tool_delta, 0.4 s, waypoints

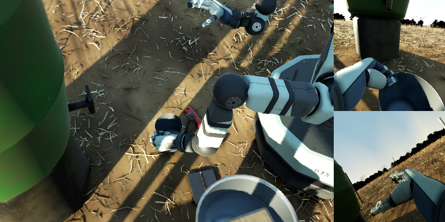R 114 733 938, -90 -4 -44, -42 -25 87, 81, tips 13 -10 103, 18 89 104, 3 90 105, -11 90 102. L -20 1054 670, -32 61 73, 92 0 40, 0, tips 14 -33 104, 18 -42 105, 6 -41 105, -10 -38 102. Camera 1194, 1 81 59, 100 -2 0

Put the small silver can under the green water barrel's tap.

R500500500500500500500 L501445501516500488500t504468481i498521489m498510495r500503498
